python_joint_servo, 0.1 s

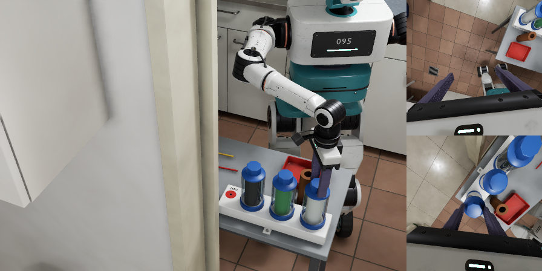R joints 102 20 -101 63 -77 89 -53, 579 -143 197, 0 0 -100, -100 -9 0, 57. L joints 150 45 -119 102 132 -99 50, 373 233 400, 0 0 -100, 0 -100 0, 128. Torso joints 336. Base. Camera 1590 -475 1248, -77 0 -64, 3 100 -3
right.servo_j([1.774, 0.353, -1.761, 1.102, -1.342, 1.550, -0.932])
right.gripper.move(0.057)
left.servo_j([2.625, 0.787, -2.077, 1.786, 2.309, -1.732, 0.871])
left.gripper.move(0.128)
torso.move(0.336)
base.move(0.000, 0.000, 0.000)

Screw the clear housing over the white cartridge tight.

right.servo_j([1.768, 0.352, -1.750, 1.100, -1.351, 1.557, -1.098])
right.gripper.move(0.031)
